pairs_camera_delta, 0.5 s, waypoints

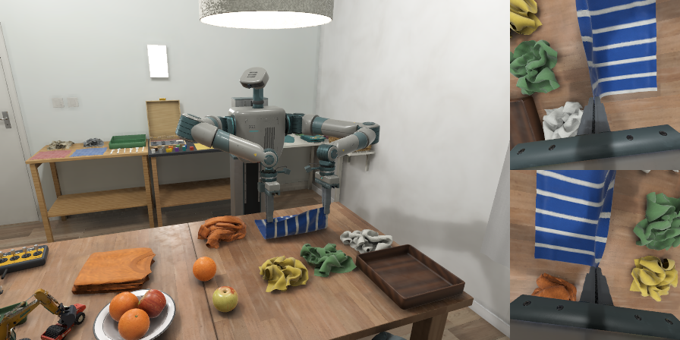R 61 204 1310, 2 97 22, 30 20 -93, 2. L 314 179 1378, 3 97 22, -29 -20 93, 2. Base. Camera 712, 0 -95 -32

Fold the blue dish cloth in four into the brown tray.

R: position x=-13 y=-33 z=+38 rotation rx=-4.6 ry=+0.5 rz=-1.6 grip=-1 | L: position x=-12 y=-33 z=+39 rotation rx=-4.4 ry=+0.4 rz=-1.2 grip=-2 | base forward=+0 left=+0 turn_left=+0.0
